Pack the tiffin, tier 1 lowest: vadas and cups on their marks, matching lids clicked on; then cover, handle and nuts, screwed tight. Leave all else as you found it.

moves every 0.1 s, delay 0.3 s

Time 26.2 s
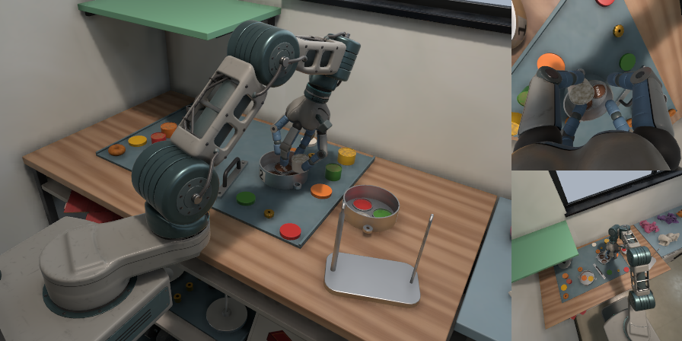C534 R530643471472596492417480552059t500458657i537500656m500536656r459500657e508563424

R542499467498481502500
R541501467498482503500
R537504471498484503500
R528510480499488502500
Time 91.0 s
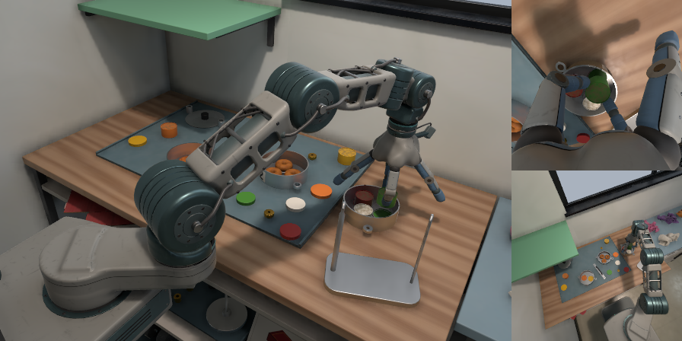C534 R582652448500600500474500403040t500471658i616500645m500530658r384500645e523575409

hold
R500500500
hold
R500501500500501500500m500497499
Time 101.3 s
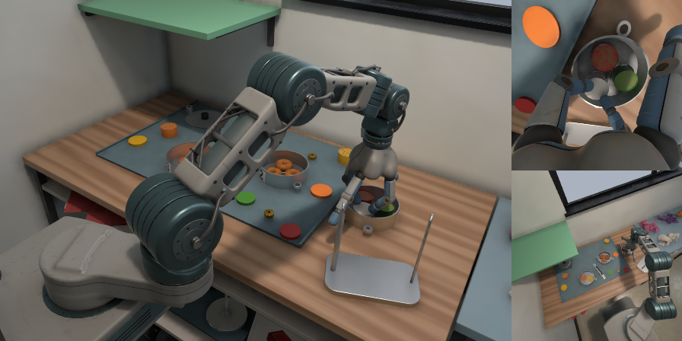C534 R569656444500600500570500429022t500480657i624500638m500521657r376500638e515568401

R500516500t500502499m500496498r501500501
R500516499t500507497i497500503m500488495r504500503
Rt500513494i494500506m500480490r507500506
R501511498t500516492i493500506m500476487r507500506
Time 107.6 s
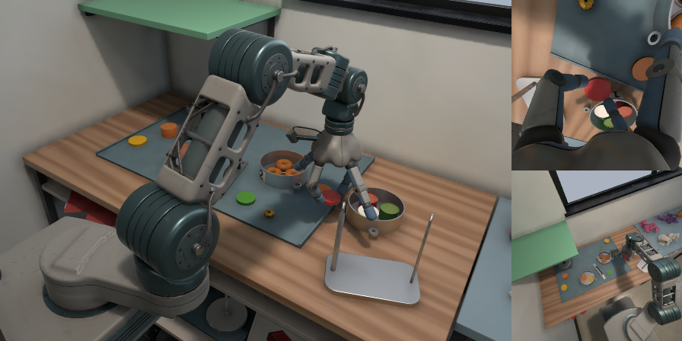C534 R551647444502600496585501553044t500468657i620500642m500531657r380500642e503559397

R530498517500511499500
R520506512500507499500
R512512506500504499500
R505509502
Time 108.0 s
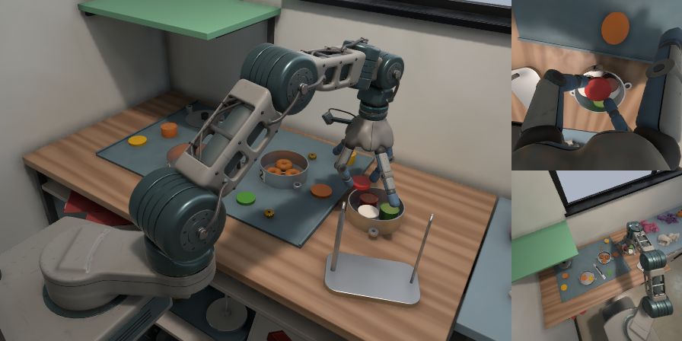C534 R569643452501600496594501533044t500468657i620500642m500531657r380500642e514568409

R502503501
hold
hold
R500512500500500499500
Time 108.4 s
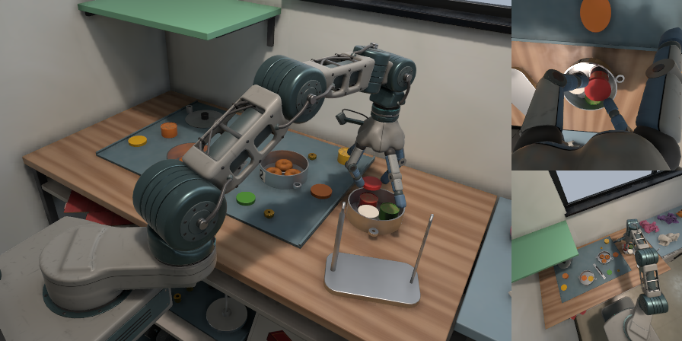C534 R575647455500600495597501526044t500468657i620500642m500531657r380500642e518574415

R501524500e503510497
R501528500
R500523500
R499513500501500500500
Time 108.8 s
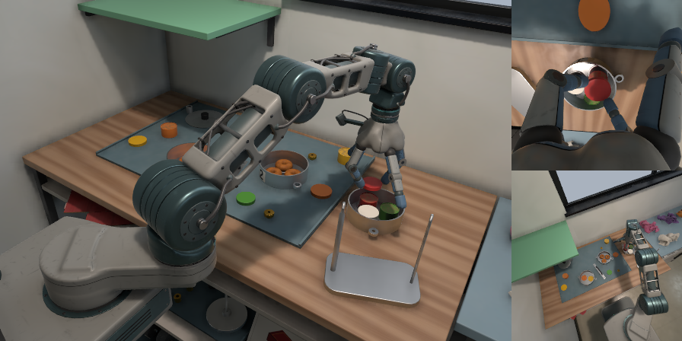C534 R575649456502600495597500526044t500468657i620500642m500531657r380500642e518574415

R500504500
hold
hold
Rt500502500
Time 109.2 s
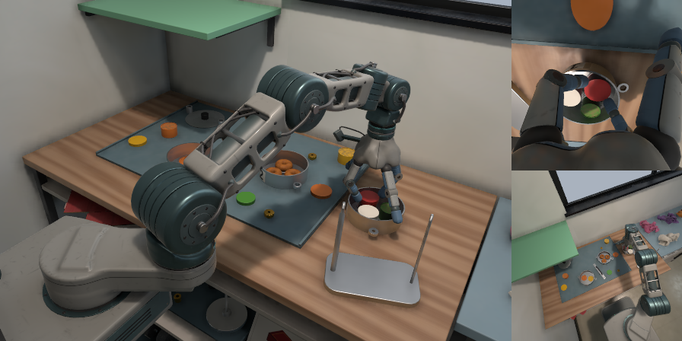C534 R575658456502600495597500526044t500468657i620500642m500531657r380500642e519578414

Rt500501500m500499500
Rt500499500m500501500
Rt500497500m500503500
Rt500496500m500503500
hold
Rt500499500i502500499m500502500r498500499
Ri503500497m500502500r497500498
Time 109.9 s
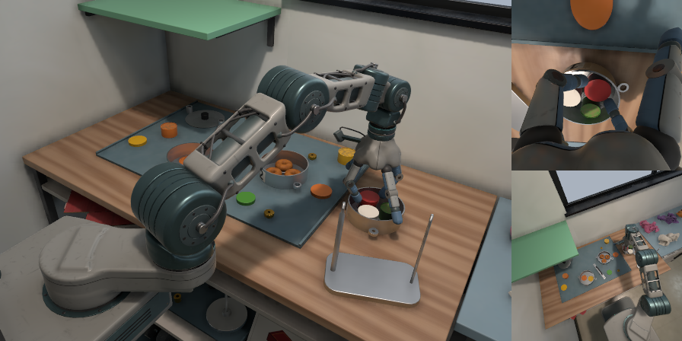C534 R575658456502600496597499526047t500467657i620500642m500533658r380500642e519578414

R500499500r497500497
R500495500
R500491500501500500500i502500498r498500498
R500491501502500501500
R499493502503500502500i501500499
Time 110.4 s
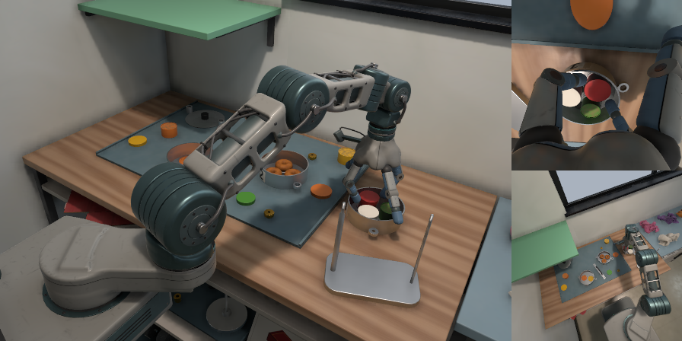C534 R575658456502600496597499526053t500464657i623500639m500536658r378500640e519578414

R500497502503500501500
R500499500
hold
hold
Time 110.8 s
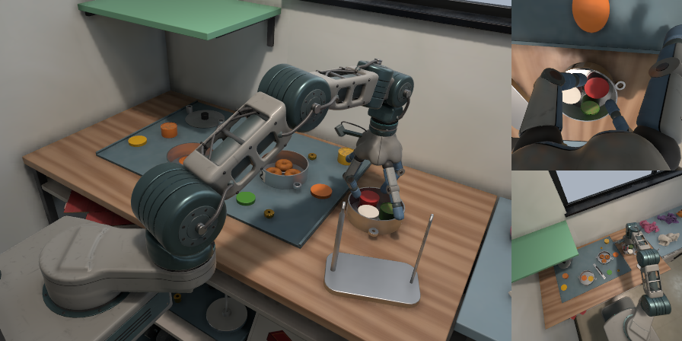C534 R575654456500600499597500526053t500464657i624500638m500536658r376500638e520577412

Rt500506500m500494500
Rt500512500m500488500
Rt500512500m500488500
Rt500502499m500496499
Rt500508497i498500502m500487495r502500502
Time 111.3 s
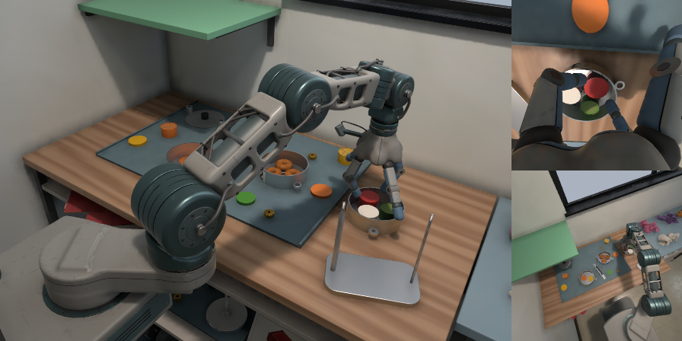C534 R575654456500600500597500526051t500465657i624500638m500535658r376500638e520576411

Rt500503499i499500500m500495498r500500499
Rt500510496i497500502m500486494r502500502
Rt500514493i493500506m500480489r505500504
Rt500499502i502500499m500503503r499500499
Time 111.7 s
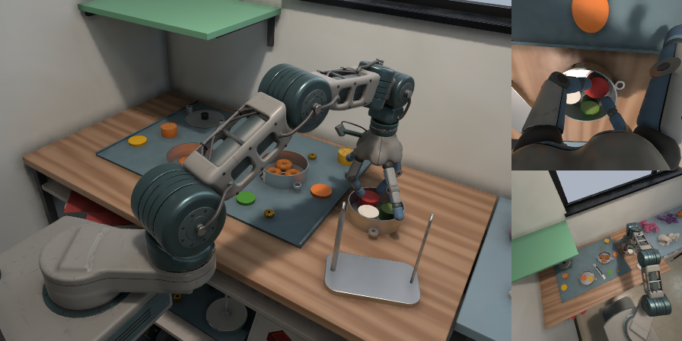C534 R575654456500600500597500526029t500476656i624500638m500524656r376500639e520577411

Rt500497502i501500499m500503502r499500499
Rt500492505i504500496m500513507r497500497
Rt500501500i499500500m500497500r501500501
Rt500509496i495500504m500487494r506500505
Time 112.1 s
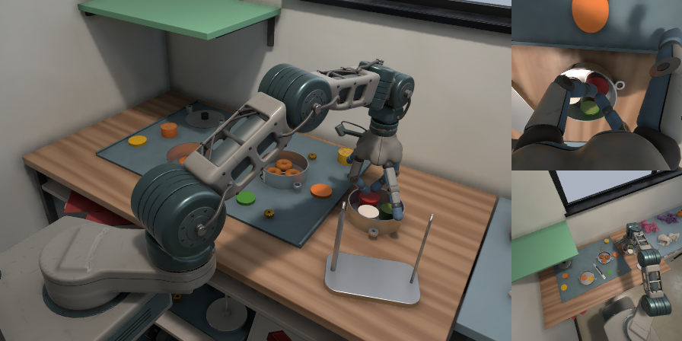C534 R575654456500600500597500526001t500487652i620500642m500508650r379500641e520577411

R500502500t500501500i501500499m500499500r499500500
R500505500500500501500t500495503i502500498m500509504r497500497
R500508500
R500509500t500496502i502500499
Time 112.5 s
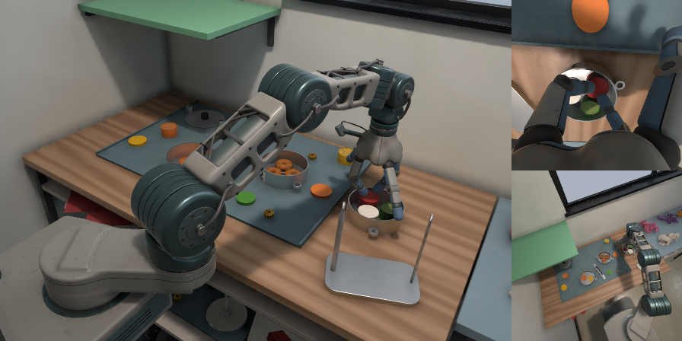C534 R575654456500600500597500526008t500485655i621500641m500511653r379500641e520577411

R500510500t500497501i502500499m500504502
R500513500t500496502m500505502
R500515500m500506502
R499516500t500496502m500507503
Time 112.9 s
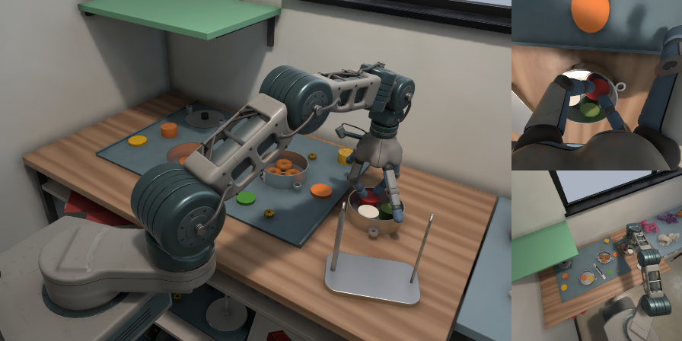C534 R575656456500600500597500526016t500482656i623500639m500517656r376500638e520577412

Rt500494503m500507503
R500514500t500495502m500505502
R500508500t500501500i498500501m500497499r501500501
R500501500t500506498i495500504m500490496r505500504
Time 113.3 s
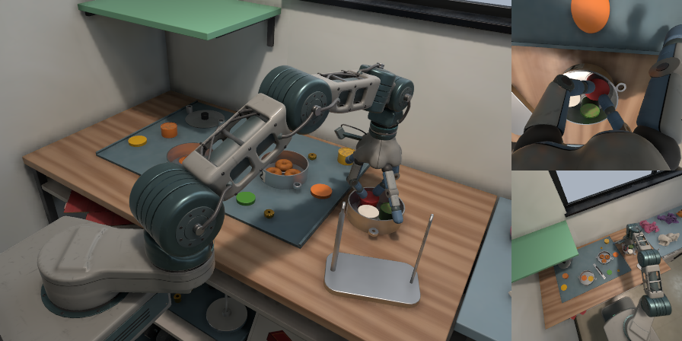C534 R575656456500600500597500526016t500483655i624500638m500518655r376500638e521578412

R500496500t500511495i493500506m500482491r507500506
R501493500t500511494i493500505m500483490r507500506
R500493500t500491504i504500497m500512506r496500496
hold
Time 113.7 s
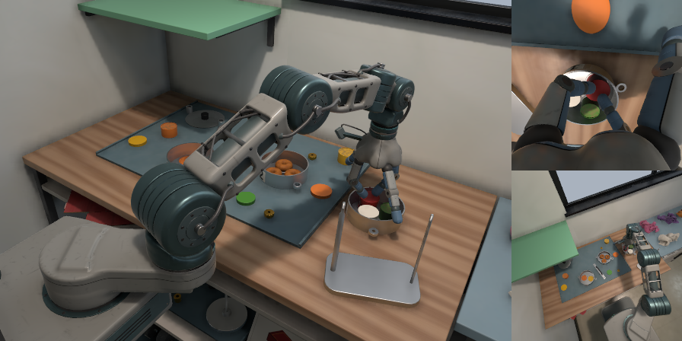C534 R575656456499600500597501526007t500486654i621500640m500512653r379500641e520577412

hold
hold
hold
R499489500t500491500m500509500
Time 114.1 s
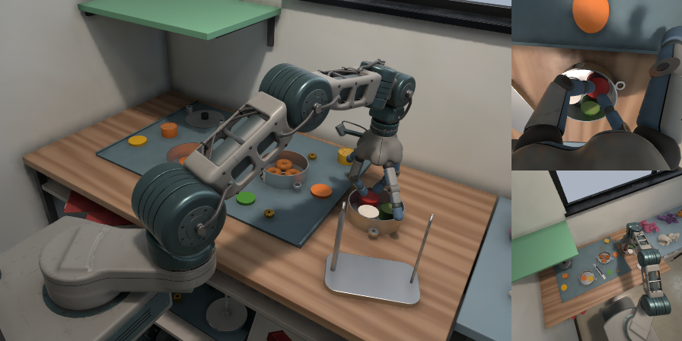C534 R575654456500600500597500526017t500481656i623500639m500517656r378500639e520576412

R497479500500499500500t500482500m500519500
R489478500500496500500m500517500
R479484500500493500500
R466491501500488501500m500504500
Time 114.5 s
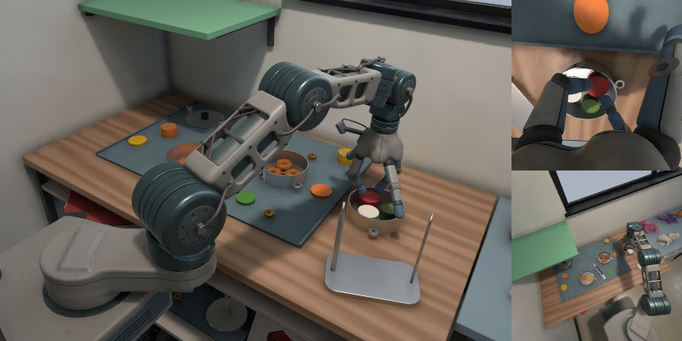C534 R575651456500600500597500526031t500474657i624500638m500525657r376500638e520576411

R454498501500484501500
R447503501500481501500
R445504501501480501500e474483485
R444505501501480502500e475485486
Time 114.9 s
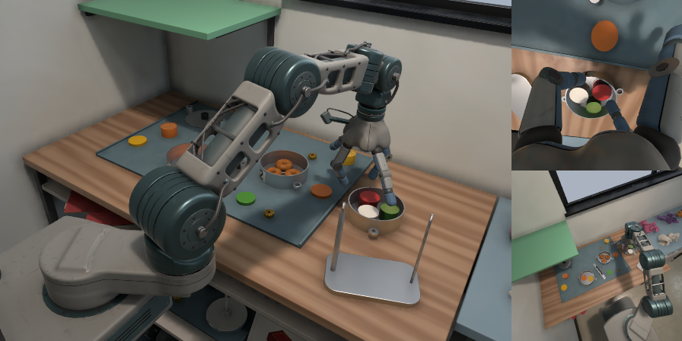C534 R564646457499600500592501539058t500462657i624500638m500538658r376500638e514568409

R444506500501481502500e476487488
R444507501500481501500e475489490
R444507501500480501500
R445507501501480501500
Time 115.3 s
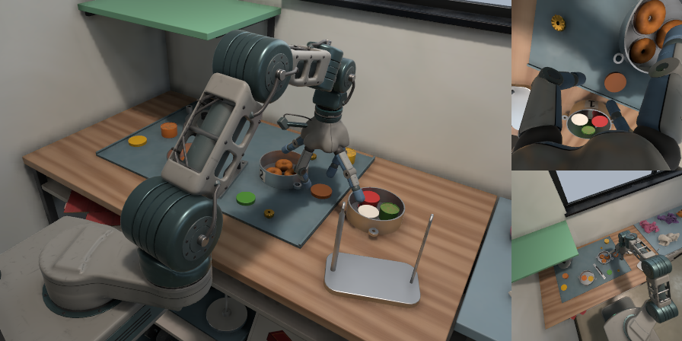C534 R543647458499600501579501561058t500462657i624500638m500538658r376500638e502560403

R446508501501481502500
R449510501501482501500
R455513501501484501500
R469517501500489501500
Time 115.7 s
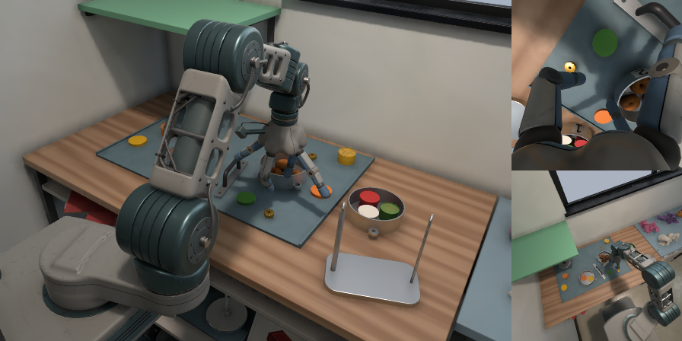C534 R519651459498600501558500581058t500462657i624500638m500538658r376500638e491555400

R482519500500494501500
R492513500500497501500
hold
hold
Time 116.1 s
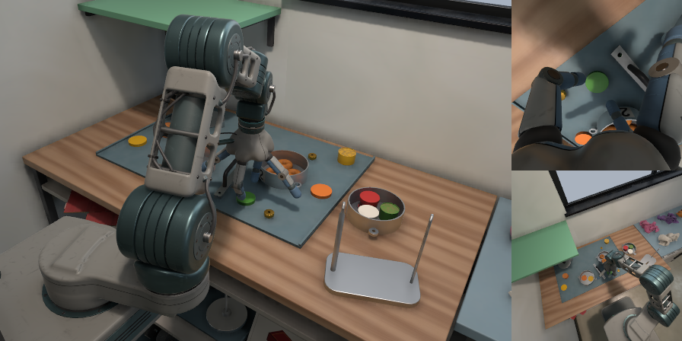C534 R500657460497600501537500593058t500462657i624500638m500538658r376500638e485554400

R501500500
hold
hold
R501507500
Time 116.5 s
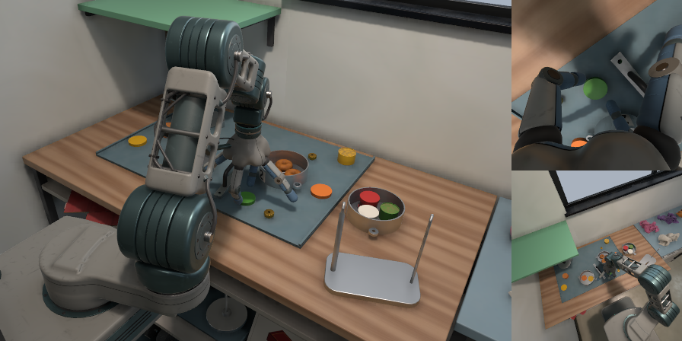C534 R498659460496600502535500593058t500462657i624500638m500538658r376500638e485555402

R501513501
R500511501
hold
R500500499
hold
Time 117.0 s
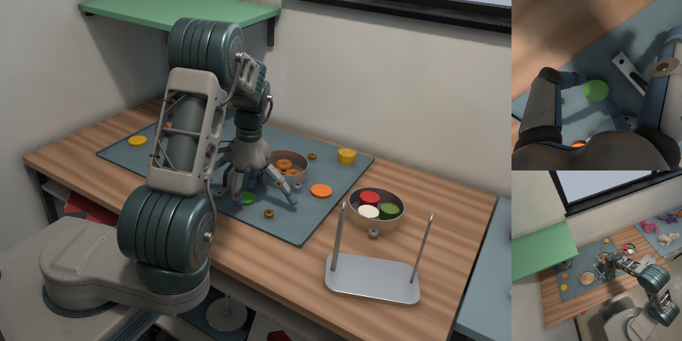C534 R499661460496600502536500593058t500462657i624500638m500538658r376500638e485556403

R500500500t500505500m500495500
Rt500509500
Rt500504500m500495500
Rt500504500m500495500
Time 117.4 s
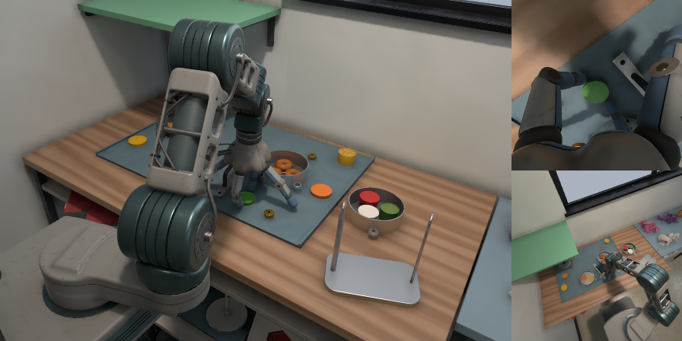C534 R499663461496600502536500593058t500462657i624500638m500538657r376500638e485556403

Rt500501500m500499500
Rt500502500i498500501m500497499r501500501
R500499500t500502500i497500502m500496499r502500502
R501491500i496500504
R504483500t500503499i496500503r503500503
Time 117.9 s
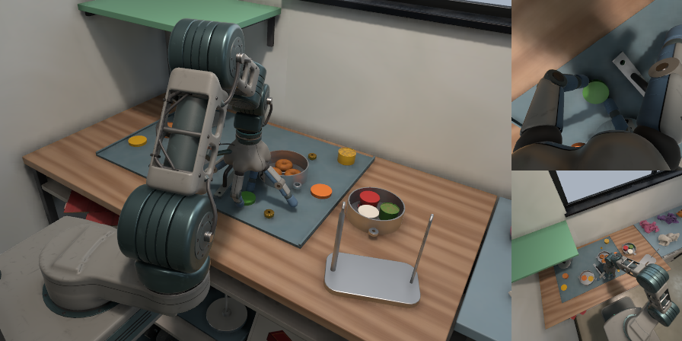C534 R499663461496600502536500593046t500468657i624500638m500533658r376500638e485556403

R512479498i496500504r504500503
R523481497500499500500i496500503r504500504
R537484495r504500504
R546487494500498500500e517506494
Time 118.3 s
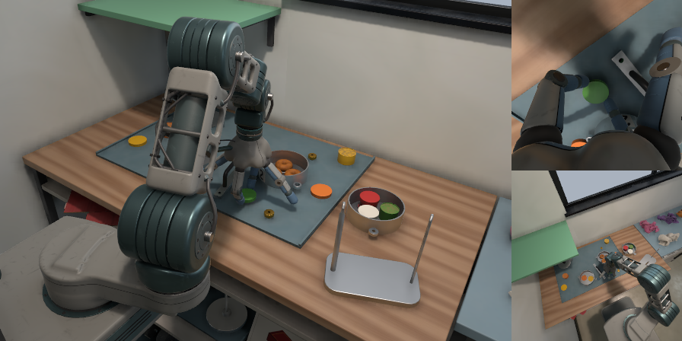C534 R499659461496600502536500593045t500469658i620500642m500532658r378500640e485555402

R551489493500498500500r501500500
R553490493500498500500r498500498
R553492494500498499500
R552493494499498499500
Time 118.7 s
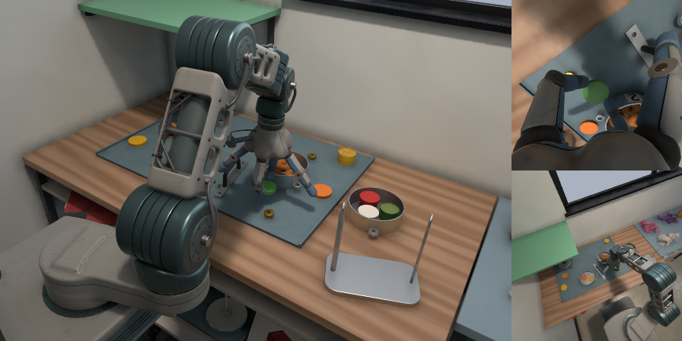C534 R511653459496600502535500594044t500469657i616500645m500532658r382500644e490554398

R552492493500498499500
R552492493500498500500
R552493493
R552493494500498499500
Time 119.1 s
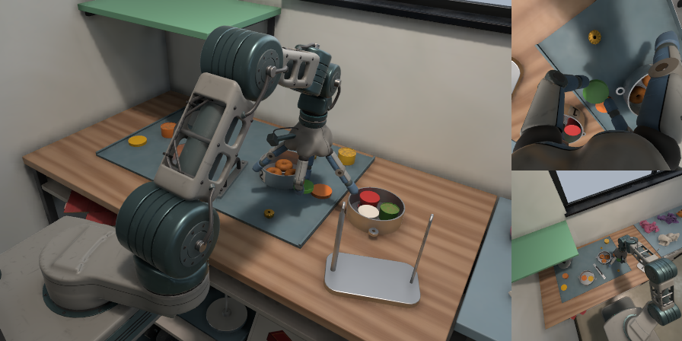C534 R533649455496600502531500595044t500469657i616500645m500532658r381500643e500558399

R552494494500498499500e528522508
R552494493500498499500e529525509
R549497493e528525510
R543501495500499499500
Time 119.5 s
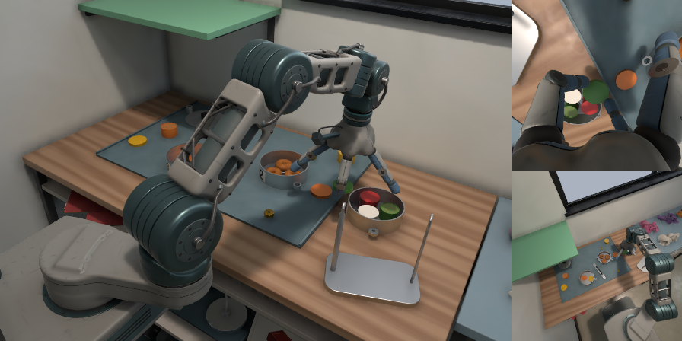C534 R558645451495600501528500596044t500469657i616500645m500532658r381500643e511564401

R532507497500499499500
R521511498
R511507499
hold
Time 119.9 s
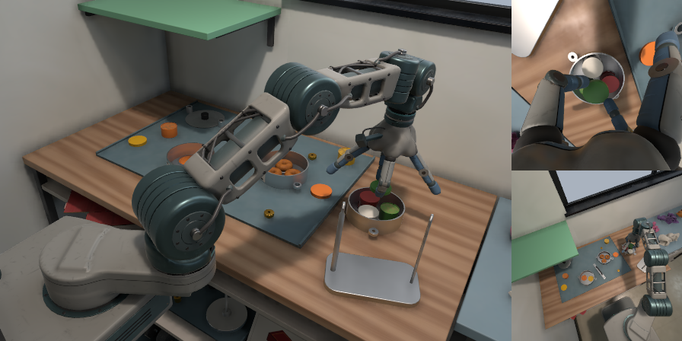C534 R577644447495600501526500597044t500469657i616500645m500532658r381500643e523575405

R501500500
hold
R500502500
R500512500
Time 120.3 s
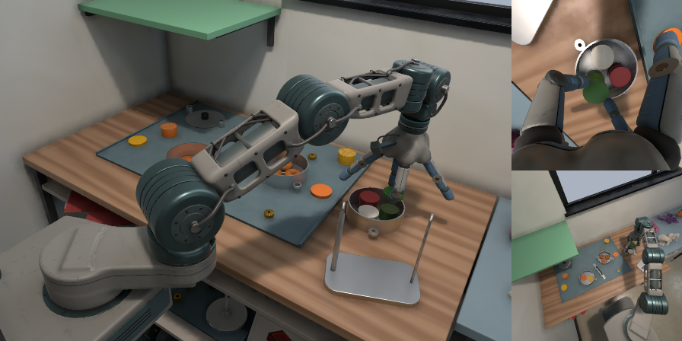C534 R585647446496600501525500597044t500469657i616500645m500532658r381500643e527580407

R499523499
R499526499
R500522500
R500513501
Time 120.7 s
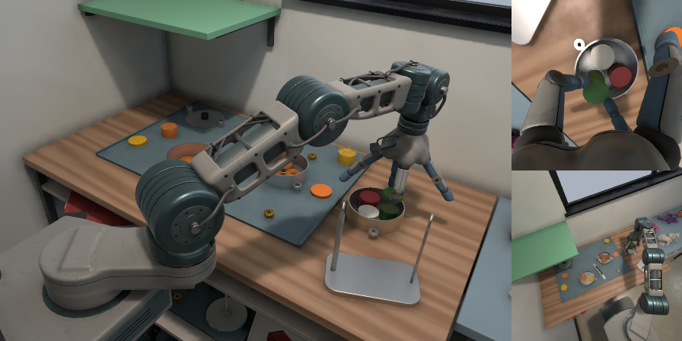C534 R585649446496600501525500597044t500469657i616500645m500532658r381500643e527580406

hold
hold
Rt500502500m500497499
Rt500501500m500499500
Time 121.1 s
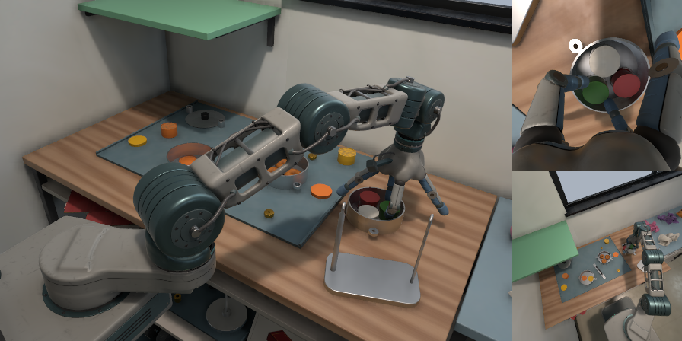C534 R584658446496600501525500597044t500469657i616500645m500532658r381500643e527583406

Rt500499500m500501500
Rt500497500m500503500
Rt500496500m500504500
hold
Rt500498500i503500497m500501500r498500498
Ri506500496r497500497
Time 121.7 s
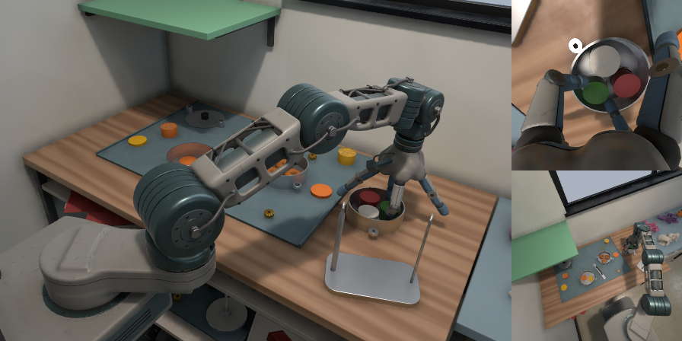C534 R585658446496600501525500597048t500467658i616500645m500535658r381500643e527583406

R500499500t500499500i506500495r496500497
R500495500i505500496r497500497
R500491500
R501491501500500498500
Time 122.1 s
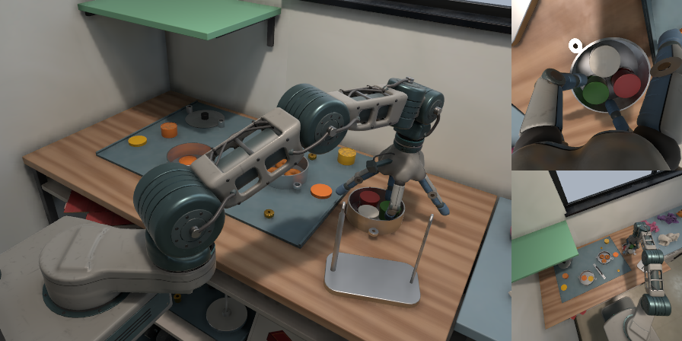C534 R585658446496600501525500597053t500465658i619500643m500537658r379500641e527583406

R502494501499500496500i501500499r499500499e495502500
R501497500e496502500
Re498500500
hold
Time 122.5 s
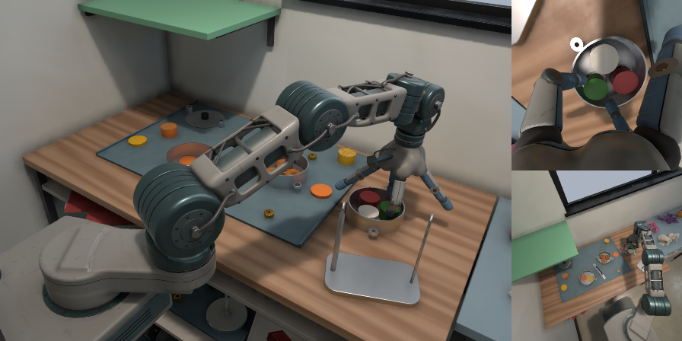C534 R585655446497600501525500597054t500464658i623500639m500537658r377500639e527582406

R500500501
hold
Rt500506500m500493500
Rt500512500m500487500
Rt500512500m500487500
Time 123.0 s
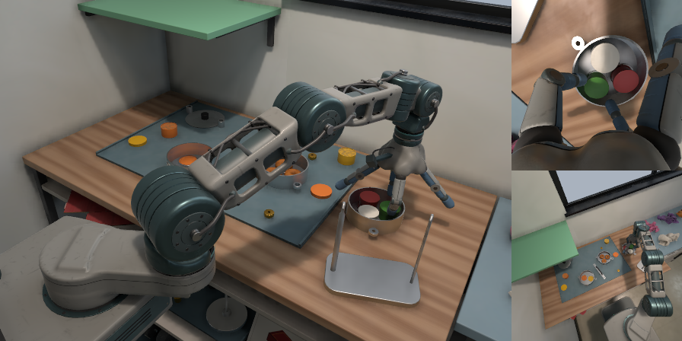C534 R585654446500600500525500597054t500464658i624500638m500537658r376500638e526583406

Rt500503499m500495498
Rt500509496i498500502m500486494r502500502
Rt500504499i500500499m500493498r501500500
Rt500511496i498500502m500485494r502500502
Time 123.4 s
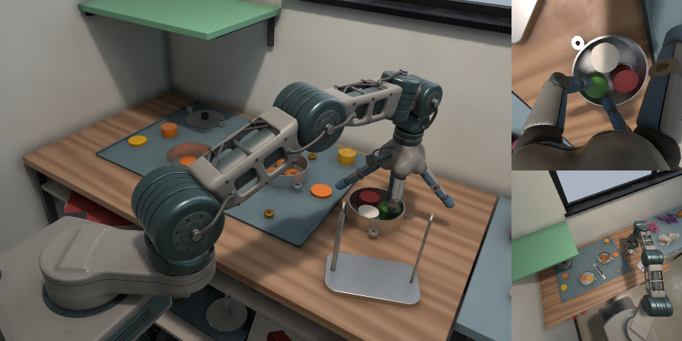C534 R585654446500600500525500597031t500475658i624500638m500525658r376500638e526583406

Rt500514493i495500504m500480489r505500504
Rt500498502i501500499m500505503r499500499
Rt500497502i501500499m500503502r499500499
Rt500491505i504500497m500514507r496500497
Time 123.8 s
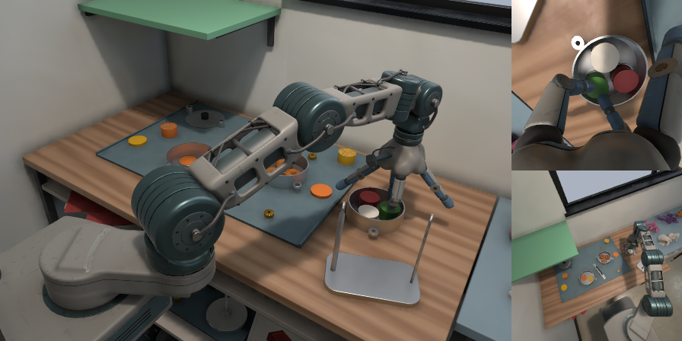C534 R585654446500600500525500597009t500484654i622500640m500512653r378500640e526583406

R500502500m500508504
R500505500
R500508500
R500509500500499499500
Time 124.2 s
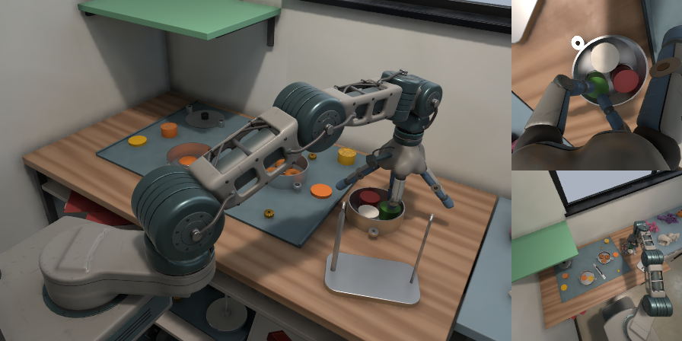C534 R585654446500600500525500597016t500481656i623500639m500516655r377500639e526583406

R500511500m500502501
R500514500t500499501
R501515500m500501501
R500515500t500503499i498500501m500494498r502500501
